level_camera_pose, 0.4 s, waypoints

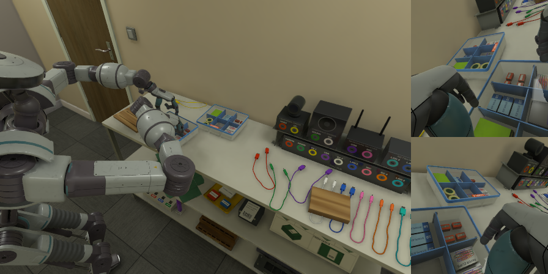R -218 861 1049, 0 99 15, 100 -1 7, 49, tips 21 10 153, 21 105 155, 9 54 93. L -264 862 1237, 3 99 -14, -100 2 -10, 49, tips 22 -10 153, 21 -106 154, 9 -54 92. Base. Camera 943, -3 65 76, 100 5 0
R445715512500599515600499507049t500500500i500500500m500500500 L434715559503599486400502490049t500500500i500500500m500500500 B500500500

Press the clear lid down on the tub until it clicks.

R445716512500599515600499507049t500501500m500500499 L434716559503599486400502490049
